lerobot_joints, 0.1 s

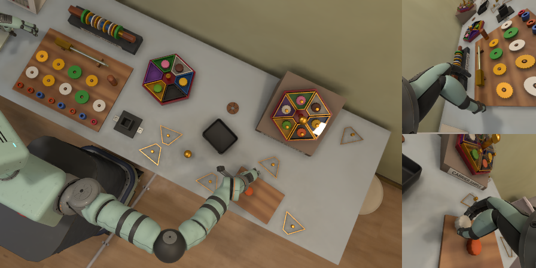R joints 84 115 -107 89 88 -29 56, 426 -677 45, 0 0 -100, 76 -64 0, 29, tips 13 19 105, 20 61 105, 5 60 105. L joints 48 91 -25 103 135 -75 -13, 511 335 148, 0 0 -100, -55 84 0, 68, tips 13 1 104, 20 -79 105, 6 -80 105. Torso joints 152. Base. Camera 304 -505 1279, 15 5 -99, 46 -89 2
{"right_j1.pos": 83.7, "right_j2.pos": 115.0, "right_j3.pos": -107.2, "right_j4.pos": 89.4, "right_j5.pos": 88.0, "right_j6.pos": -29.0, "right_j7.pos": 56.4, "right_grip.pos": 36, "right_thumb_x.pos": 13.0, "right_thumb_y.pos": 18.8, "right_thumb_z.pos": 104.8, "right_index_x.pos": 19.8, "right_index_y.pos": 60.7, "right_index_z.pos": 105.1, "right_middle_x.pos": 5.2, "right_middle_y.pos": 60.4, "right_middle_z.pos": 105.4, "left_j1.pos": 48.4, "left_j2.pos": 91.2, "left_j3.pos": -25.4, "left_j4.pos": 103.4, "left_j5.pos": 134.9, "left_j6.pos": -75.0, "left_j7.pos": -12.8, "left_grip.pos": 84, "left_thumb_x.pos": 12.6, "left_thumb_y.pos": 0.7, "left_thumb_z.pos": 104.3, "left_index_x.pos": 20.2, "left_index_y.pos": -79.3, "left_index_z.pos": 105.0, "left_middle_x.pos": 5.8, "left_middle_y.pos": -79.6, "left_middle_z.pos": 104.9, "t1.pos": 151.8, "forward.pos": 0.0, "left.pos": 0.0, "turn_left.pos": 0.0}

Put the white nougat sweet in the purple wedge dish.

{"right_j1.pos": 86.3, "right_j2.pos": 119.0, "right_j3.pos": -101.8, "right_j4.pos": 91.8, "right_j5.pos": 93.5, "right_j6.pos": -38.0, "right_j7.pos": 53.7, "right_grip.pos": 18, "right_thumb_x.pos": 13.5, "right_thumb_y.pos": 26.2, "right_thumb_z.pos": 103.6, "right_index_x.pos": 20.1, "right_index_y.pos": 57.5, "right_index_z.pos": 104.4, "right_middle_x.pos": 5.2, "right_middle_y.pos": 55.8, "right_middle_z.pos": 103.6, "left_j1.pos": 48.4, "left_j2.pos": 91.2, "left_j3.pos": -25.4, "left_j4.pos": 103.4, "left_j5.pos": 134.9, "left_j6.pos": -74.9, "left_j7.pos": -12.9, "left_grip.pos": 84, "left_thumb_x.pos": 12.6, "left_thumb_y.pos": -0.1, "left_thumb_z.pos": 104.3, "left_index_x.pos": 20.2, "left_index_y.pos": -78.8, "left_index_z.pos": 105.0, "left_middle_x.pos": 5.7, "left_middle_y.pos": -79.8, "left_middle_z.pos": 104.9, "t1.pos": 151.9, "forward.pos": 0.0, "left.pos": -0.1, "turn_left.pos": 0.0}
